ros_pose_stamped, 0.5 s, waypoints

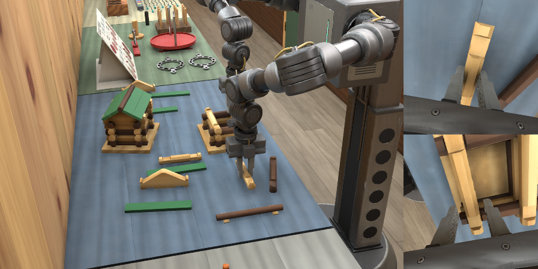R 409 -28 97, 1 1 -100, 100 1 1, 40. L 461 282 34, 0 0 -100, -100 -1 0, 21. Base. Camera 789 1429 838, -15 -86 -49, -98 19 -4
right_pose: {position: {x: 0.4095, y: -0.0279, z: 0.0973}, orientation: {x: 0.704, y: 0.710, z: 0.007, w: 0.002}}
right_gripper: {position: 0.0399}
left_pose: {position: {x: 0.4615, y: 0.2820, z: 0.0336}, orientation: {x: -0.709, y: 0.705, z: -0.001, w: 0.001}}
left_gripper: {position: 0.0208}
base: {forward: 0.0000, left: 0.0000, turn_left: 0.000}

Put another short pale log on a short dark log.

right_pose: {position: {x: 0.3916, y: -0.1366, z: 0.1104}, orientation: {x: 0.708, y: 0.706, z: 0.006, w: 0.002}}
left_pose: {position: {x: 0.4584, y: 0.1951, z: 0.0960}, orientation: {x: -0.890, y: 0.456, z: 0.000, w: -0.001}}
left_gripper: {position: 0.0003}
